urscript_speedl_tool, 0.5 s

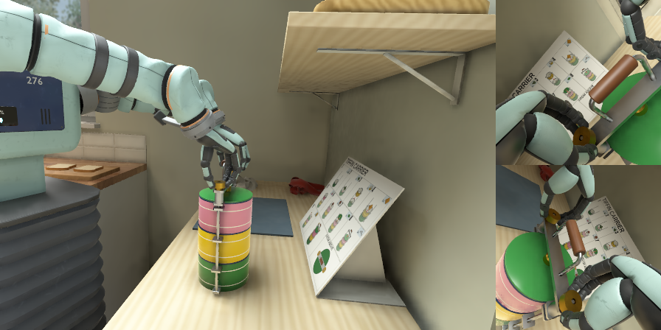R -53 142 543, -1 100 -1, 82 1 57, 19, tips 11 24 104, 20 56 105, 6 56 105. L -35 143 687, -1 100 0, -99 -1 10, 19, tips 13 -25 104, 20 -56 105, 5 -57 105. Base. Camera 1259, 1 19 98, 100 -4 0

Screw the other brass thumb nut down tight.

speedl(in_tool([0.002, 0.001, 0.000, -0.01, 0.00, 1.84]), a=5) # right
rq_move(244) # right
set_thumb([0.002, -0.004, 0.002]) # right
set_index([-0.001, 0.003, 0.001]) # right
set_middle([-0.001, 0.000, 0.001]) # right
speedl(in_tool([-0.002, -0.001, -0.002, 0.00, 0.00, 1.84]), a=5) # left
rq_move(245) # left
set_thumb([-0.003, 0.000, -0.002]) # left
set_index([-0.001, 0.002, -0.001]) # left
set_middle([0.001, 0.004, 0.000]) # left
set_base([0.000, 0.000, 0.000])
